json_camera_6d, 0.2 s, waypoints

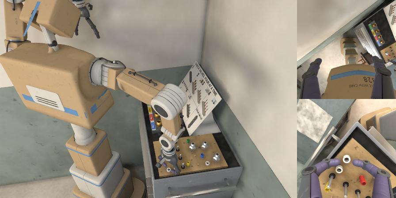R 102 352 1014, 6 78 63, -71 -41 57, 28, tips 0 -22 130, 0 22 131. L -341 -358 1123, 6 78 63, 91 22 -36, 126, tips 0 75 146, 0 -74 147. Base. Camera 941, -6 -78 -63
{"right": {"position": [0.102, 0.352, 1.014], "rotation": [-0.701, 0.478, -0.528, -0.711, -0.410, 0.572], "gripper": 0.028, "thumb": [0.000, -0.022, 0.130], "index": [0.000, 0.022, 0.131]}, "left": {"position": [-0.341, -0.358, 1.123], "rotation": [0.416, -0.589, 0.693, 0.908, 0.221, -0.356], "gripper": 0.126, "thumb": [0.000, 0.075, 0.146], "index": [0.000, -0.074, 0.147]}, "base": [0.000, 0.000, 0.000]}

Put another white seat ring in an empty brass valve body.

{"right": {"position": [0.104, 0.361, 1.021], "rotation": [-0.701, 0.478, -0.529, -0.710, -0.403, 0.577], "gripper": 0.028, "thumb": [0.000, -0.023, 0.130], "index": [0.000, 0.021, 0.130]}, "left": {"position": [-0.341, -0.357, 1.122], "rotation": [0.416, -0.589, 0.693, 0.908, 0.221, -0.357], "gripper": 0.126, "thumb": [0.000, 0.075, 0.146], "index": [0.000, -0.074, 0.147]}, "base": [0.000, 0.000, 0.000]}
